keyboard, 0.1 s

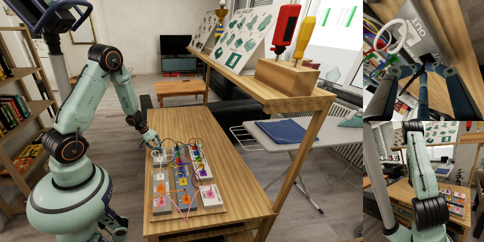R -142 677 844, 46 88 8, -52 20 83, 10, tips 0 -14 146, 11 6 146, -12 7 146. Base. Camera 1580, 0 50 87, 100 0 0

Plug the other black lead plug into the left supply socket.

> d1 f1 i1 l1 x10
